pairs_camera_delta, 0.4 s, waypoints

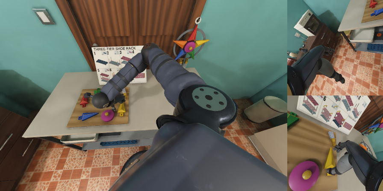R -173 58 645, 0 61 80, 31 -76 58, 71, tips 15 3 125, 24 90 126, 6 90 125, -10 41 66, -21 39 59. L -464 408 234, 0 61 79, 76 52 -40, 96, tips 15 12 123, 21 -106 124, 4 -106 125, -13 -107 122, -28 -104 102. Base. Head -49 52. Camera 624, 0 -61 -79

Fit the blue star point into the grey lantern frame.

R: position x=-145 y=+27 z=-21 rotation rx=-0.1 ry=-13.9 rz=-18.3 grip=+1 thumb thumb_x=+0 thumb_y=+0 thumb_z=+0 index index_x=+0 index_y=+0 index_z=+0 middle middle_x=+0 middle_y=+0 middle_z=+0 ring ring_x=+0 ring_y=+0 ring_z=+0 little little_x=+0 little_y=+0 little_z=+0 | L: position x=+0 y=+0 z=+0 | base forward=+0 left=+0 turn_left=+0.0
